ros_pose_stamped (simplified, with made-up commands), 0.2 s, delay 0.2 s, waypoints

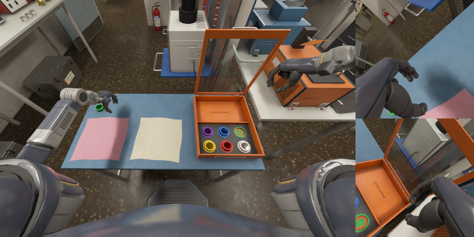R 477 -382 302, 0 0 -100, 89 46 0, 22, tips 15 28 124, 23 65 125, 6 65 125, -10 40 66, -21 39 59. L 554 374 71, 0 -1 -100, -99 12 0, 54, tips 15 -12 124, 24 -82 126, 7 -81 125, -10 -41 66, -21 -39 59. Base. Head 0 58. Camera 102 0 665, 53 0 -85, 0 -100 0
right_pose: {position: {x: 0.4765, y: -0.3819, z: 0.3018}, orientation: {x: 0.518, y: 0.855, z: -0.001, w: 0.002}}
right_gripper: {position: 0.0223}
right_thumb: {thumb_x: 0.0155, thumb_y: 0.0279, thumb_z: 0.1244}
right_index: {index_x: 0.0232, index_y: 0.0653, index_z: 0.1251}
right_middle: {middle_x: 0.0063, middle_y: 0.0650, middle_z: 0.1250}
right_ring: {ring_x: -0.0101, ring_y: 0.0404, ring_z: 0.0657}
right_little: {little_x: -0.0211, little_y: 0.0393, little_z: 0.0593}
left_pose: {position: {x: 0.5544, y: 0.3739, z: 0.0709}, orientation: {x: 0.663, y: -0.749, z: 0.001, w: 0.003}}
left_gripper: {position: 0.0541}
left_thumb: {thumb_x: 0.0149, thumb_y: -0.0124, thumb_z: 0.1243}
left_index: {index_x: 0.0237, index_y: -0.0815, index_z: 0.1256}
left_middle: {middle_x: 0.0066, middle_y: -0.0815, middle_z: 0.1252}
left_ring: {ring_x: -0.0099, ring_y: -0.0407, ring_z: 0.0657}
left_little: {little_x: -0.0211, little_y: -0.0392, little_z: 0.0594}
base: {forward: 0.0000, left: 0.0000, turn_left: 0.000}
head: {pan: 0.001, tilt: 1.011}

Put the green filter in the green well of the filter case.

right_pose: {position: {x: 0.4765, y: -0.3824, z: 0.3014}, orientation: {x: 0.521, y: 0.853, z: -0.001, w: 0.001}}
right_gripper: {position: 0.0222}
right_thumb: {thumb_x: 0.0153, thumb_y: 0.0266, thumb_z: 0.1236}
right_middle: {middle_x: 0.0066, middle_y: 0.0642, middle_z: 0.1242}
right_ring: {ring_x: -0.0102, ring_y: 0.0406, ring_z: 0.0648}
right_little: {little_x: -0.0215, little_y: 0.0393, little_z: 0.0594}
left_pose: {position: {x: 0.5705, y: 0.4256, z: 0.0676}, orientation: {x: 0.680, y: -0.733, z: 0.000, w: 0.000}}
left_gripper: {position: 0.0534}
left_thumb: {thumb_x: 0.0150, thumb_y: -0.0130, thumb_z: 0.1243}
left_index: {index_x: 0.0236, index_y: -0.0812, index_z: 0.1256}
left_middle: {middle_x: 0.0066, middle_y: -0.0813, middle_z: 0.1252}
left_ring: {ring_x: -0.0099, ring_y: -0.0407, ring_z: 0.0654}
left_little: {little_x: -0.0215, little_y: -0.0392, little_z: 0.0591}
base: {forward: 0.0000, left: -0.0002, turn_left: 0.000}
